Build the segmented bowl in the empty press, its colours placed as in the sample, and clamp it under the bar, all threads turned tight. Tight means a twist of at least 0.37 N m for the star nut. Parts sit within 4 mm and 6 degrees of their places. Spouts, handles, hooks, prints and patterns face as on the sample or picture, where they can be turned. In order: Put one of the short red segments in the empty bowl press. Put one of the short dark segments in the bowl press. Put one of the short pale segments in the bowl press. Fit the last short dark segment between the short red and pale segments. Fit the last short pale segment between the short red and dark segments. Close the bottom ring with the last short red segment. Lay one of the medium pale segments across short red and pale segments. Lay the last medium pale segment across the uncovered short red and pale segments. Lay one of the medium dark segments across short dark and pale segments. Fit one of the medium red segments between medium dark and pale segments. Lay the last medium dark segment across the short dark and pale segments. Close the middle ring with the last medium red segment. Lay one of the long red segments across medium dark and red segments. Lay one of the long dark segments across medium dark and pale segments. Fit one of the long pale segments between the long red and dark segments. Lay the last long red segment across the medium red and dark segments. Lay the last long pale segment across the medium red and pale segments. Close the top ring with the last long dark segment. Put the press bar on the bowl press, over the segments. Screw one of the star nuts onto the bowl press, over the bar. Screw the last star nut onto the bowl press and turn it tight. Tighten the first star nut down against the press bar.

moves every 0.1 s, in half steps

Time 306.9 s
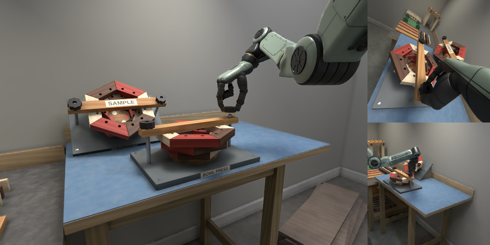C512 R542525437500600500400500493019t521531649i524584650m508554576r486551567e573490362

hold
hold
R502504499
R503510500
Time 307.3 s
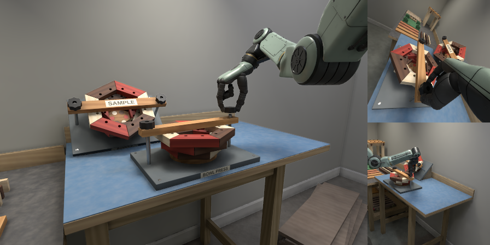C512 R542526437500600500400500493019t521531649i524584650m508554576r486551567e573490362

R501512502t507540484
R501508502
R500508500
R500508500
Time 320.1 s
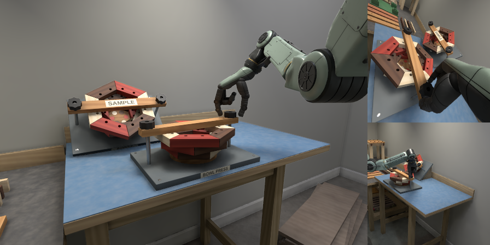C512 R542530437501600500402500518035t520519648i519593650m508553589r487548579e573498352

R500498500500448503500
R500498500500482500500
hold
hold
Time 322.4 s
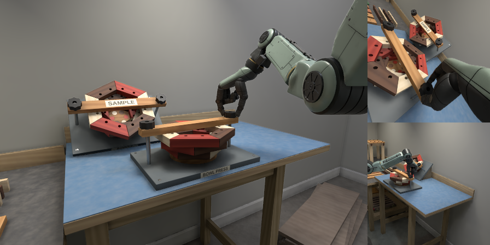C512 R543530437500600500418500557019t518530648i521583650m508553580r487549571e572504344

R499500498502568499500
R500500500502566499500
R500500500500566500500t506539486m500501498r499501498
R500500500499566498500
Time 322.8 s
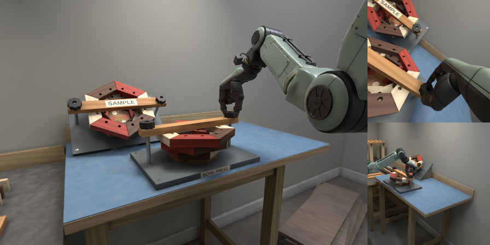C512 R543530437499600500458500591019t518530648i521583650m508553577r487550569e568509335

R500500500500566497500
R500500500500566497500t507539485r500502499
R500500500500566500500
R500500500500566500500
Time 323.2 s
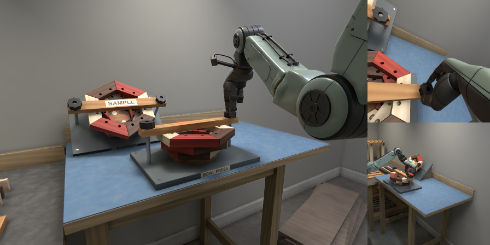C512 R543530437500600500508500600020t519529648i521583650m508554576r486552567e563510331

R499500498499566498500
R497500500499566498500
R498500501499566498500
R500500500499566498500
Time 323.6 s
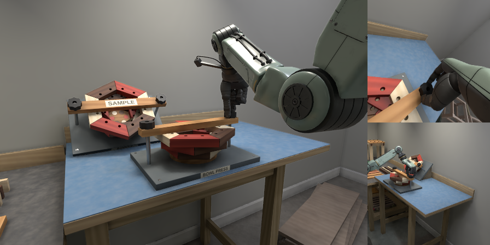C512 R543530437500600500556500583020t519529648i521583650m508554576r486552567e556507336

R500500500500566500500
R500500500500566500500
R500500500497566500500
R500500500497562500500
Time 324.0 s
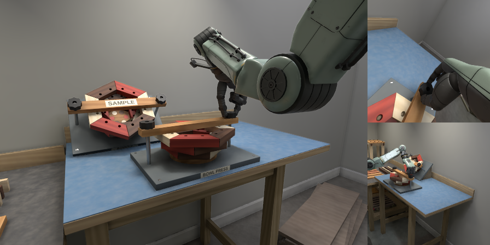C512 R543530437500600500589500545020t519529648i521583650m508554576r486552567e549500345

R500500500499540498500
R500498500500514500500
hold
hold
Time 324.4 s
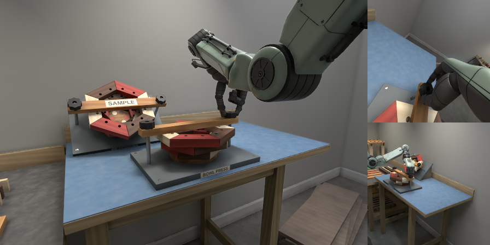C512 R543530437500600500596500529020t519529648i521583650m508554576r486552567e547497349

Rt504523494i502477493
R500496500t500502500i500498500
Rt500499500i500501500
R500498500
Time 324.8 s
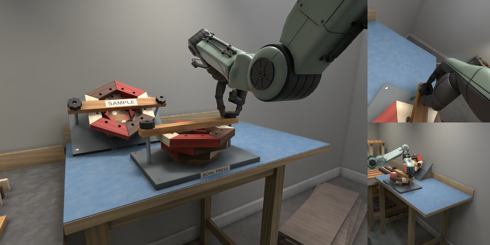C512 R543530437500600500596500529023t518527649i521584650m508554576r486552567e547497349

Rt500500499
R500500500i500501500
Rt500496500i500504500
R500502500500496500500t501491500i500509500m500499506r500498505
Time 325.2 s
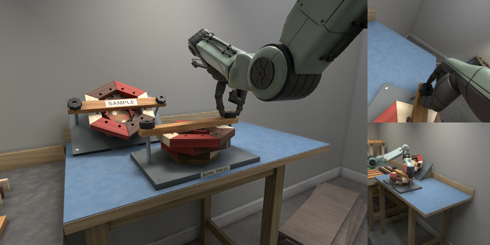C512 R543530437500600500596500529026t518525648i521587650m508554576r486552567e547497349

R500500500500466500500t501492501i499507500m500499507r500497508
R500500500500434500500t501496501i499503500m500500507r500497509
R502500496500420500500t501501500i499499500m499500507r500499506
R502500496500418500500m499500507r500500505
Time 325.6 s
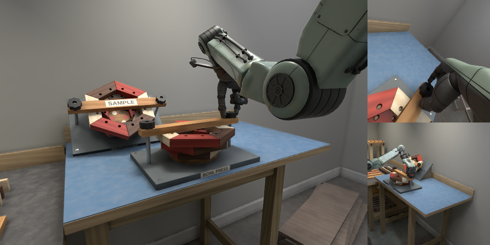C512 R542530437501600499570500571033t519520649i520592650m508553585r486549577e552504340

R502500499501420502500r500500503
R500502500501422502500
R500502500501424502500
R500500500501424502500
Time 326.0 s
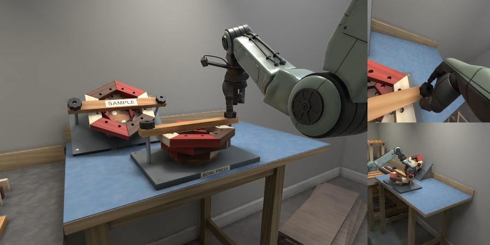C512 R542530437501600500518500598032t520521648i520592650m507553589r486549579e561510332

R501498502501426502500
R503500500498428501500
R500502500498428501500
R500500500500428503500
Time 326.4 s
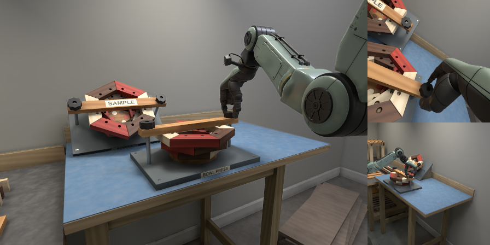C512 R542530437501600500463501593032t520521648i520592650m507553589r486549579e567510333

R500500500500426503500
R501500502500424503500
R503500500498424501500
R500500500498422501500
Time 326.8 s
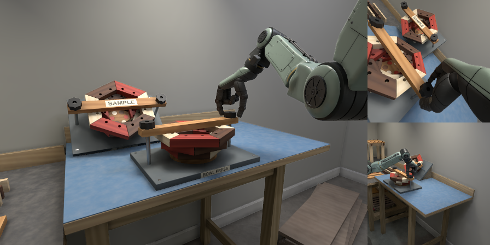C512 R543530437501600501418501557032t520521648i520592650m507553589r486549579e571505342

R500500500498418501500
R502498499498416501500
R500498500498416501500
R500498500498418501500
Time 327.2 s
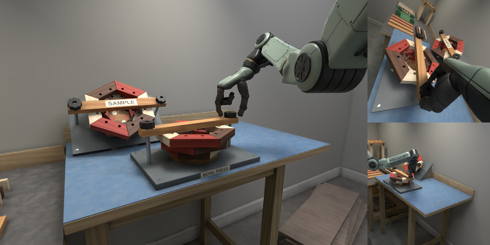C512 R543530437500600501400500496032t520521648i520592650m507553589r486549579e573494357

R500498500498430501500
R500498500500462500500
R500498500499488498500
hold
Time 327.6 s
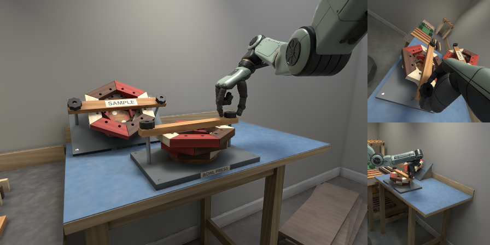C512 R542530437500600500404500471032t520521648i520592650m507553589r486549579e572486366

R500498500500502500500
hold
hold
Rt500501500i500498500
Rt500504500i500495500
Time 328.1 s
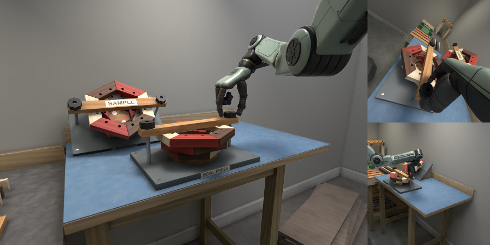C512 R542530437500600500404500471032t520521648i520592650m507553589r486549579e572486366

hold
Rt500504500i500495500
Rt500503500i500495500
Rt500503500i500495500
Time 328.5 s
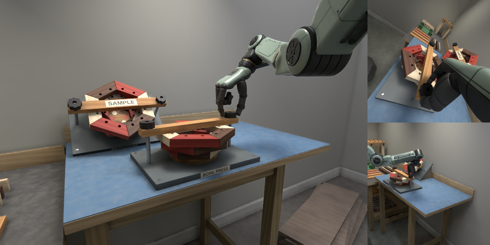C512 R542530437500600500404500472025t520525648i520586650m507553589r486549579e572486366

Rt500503500i500495500
Rt500503501i500499500
Rt500509499i501489498r500500499
Rt502524494i504474492m501500497r500500497
Rt504538486i507461484m501500496r500500496
Rt504539486i507461484
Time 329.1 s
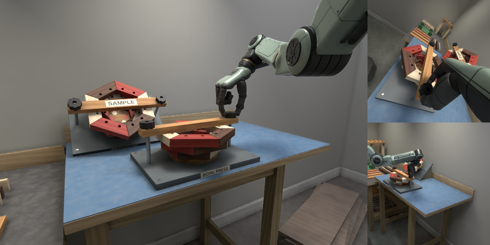C512 R542530437500600500404500472020t520529649i520582650m508553587r486549577e572486366

R500500500500508500500t504540485i508459484m500500496r500500497
R501500502500534500500m500500496r500500497
R501500502500558500500r500500497
R500500500500568500500i508459483m500500496r500501497
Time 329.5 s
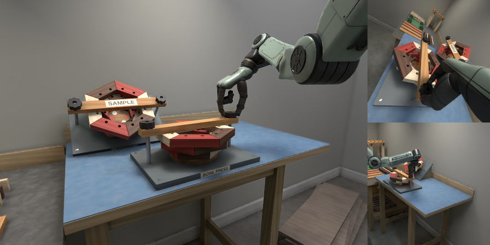C512 R542530437500600500400500495019t519529648i520582650m508553582r486549573e573492360

R500500500500570500500m500500496r500501497
R501500502502568499500
R501500502502568499500m500500497r500501497
R501500502502568499500
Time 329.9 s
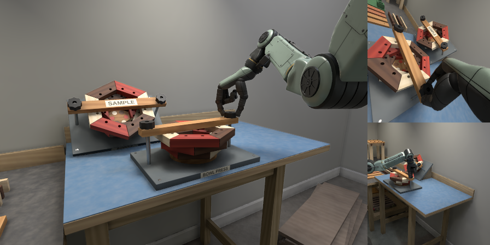C512 R542530437500600500411500546019t517529648i520582650m509553578r486550570e572502347

R501500502500568500500t508540485m500501498r500501498
R503500503500568500500
R503500503502570499500
R504500502502570499500
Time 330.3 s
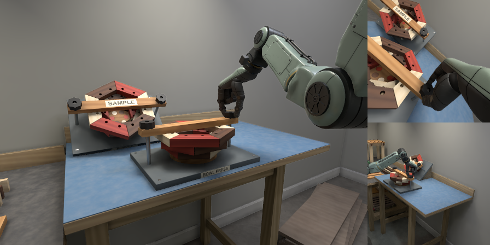C512 R542530437500600500445500584020t515529648i520582650m508554576r486551568e569508337

R504500502500564497500
R504500502500548497500t513540485i507460484r500501499
R506500501500532497500
R503500500500490500500t517541485
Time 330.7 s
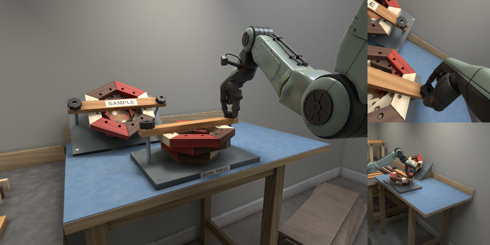C512 R542530437500600500478499598020t511529648i523581650m508554576r486552567e566510332

hold
hold
hold
R499500498t515542485
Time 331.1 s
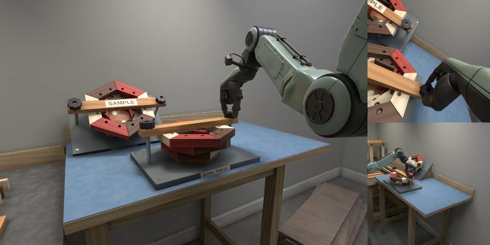C512 R542530437499600501469499595020t515528648i522581650m508554576r486552567e567510333

R499500498499508498500
R502500499499522498500
R503500497499534498500t517542484i505462484
R503500497499538498500
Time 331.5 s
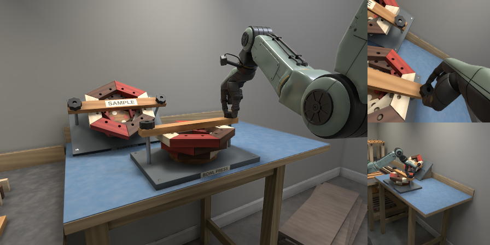C512 R542530437500600500482500598020t514529648i522581650m508554576r486552567e566510332

R504500499499540498500
R506500498500540500500
R505500496500534500500t519542484i507462485
R505500496499520498500
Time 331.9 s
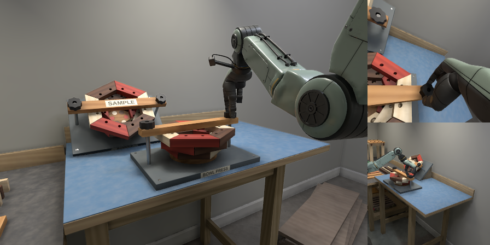C512 R542530437499600500506500600020t514528648i520581650m508554576r486552567e563510332

R505500496499510498500
hold
Rt520542483
R503498497t513526493i502476493
R503496497t502505499i500496499
Rt500499500i499500500
